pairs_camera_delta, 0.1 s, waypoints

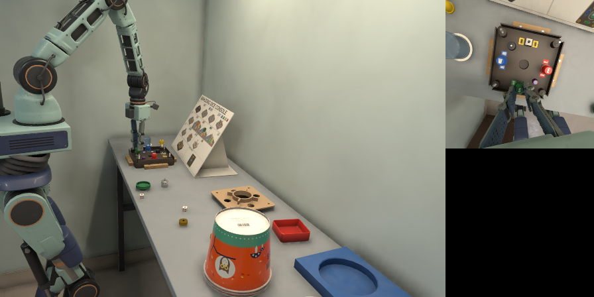R -368 -14 1484, -7 95 30, 77 25 -59, 21. Base. Camera 543, 7 -95 -31

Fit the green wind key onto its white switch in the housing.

position x=+0 y=+2 z=+0 rotation rx=+0.2 ry=-0.1 rz=-0.1 grip=-4 | base forward=+0 left=+0 turn_left=+0.0
